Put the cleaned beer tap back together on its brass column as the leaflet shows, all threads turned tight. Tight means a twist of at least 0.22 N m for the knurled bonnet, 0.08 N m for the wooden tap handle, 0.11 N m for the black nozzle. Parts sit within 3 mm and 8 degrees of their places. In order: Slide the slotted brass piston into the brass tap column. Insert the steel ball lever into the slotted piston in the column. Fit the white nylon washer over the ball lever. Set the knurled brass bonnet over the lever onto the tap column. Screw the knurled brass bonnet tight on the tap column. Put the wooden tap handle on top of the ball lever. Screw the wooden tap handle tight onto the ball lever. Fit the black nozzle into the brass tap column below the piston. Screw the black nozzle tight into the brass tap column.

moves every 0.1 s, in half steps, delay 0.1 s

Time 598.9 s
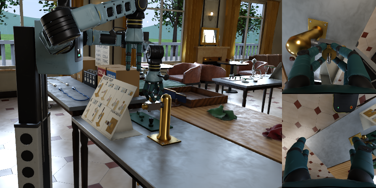C513 R493536512500600500497500600112t519434631i519566631m481566631r481434631e439504462 L516584583500600500413500450008t520511630i519487630m481487630r481514630e482518651

L497498503498620501500
L497496503500602500500i501521489m501522489r501477489
L497496503500590500500
L496496501500584500500
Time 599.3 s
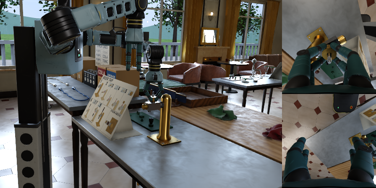C513 R493536512500600500497500600112t519434631i519566631m481566631r481434631e439504462 L516584583500600500401500511007t521509629i519486630m481490629r481513630e482518651

L494496502500580500500
L494496502500564500500
L492496502500542500500
L492496502
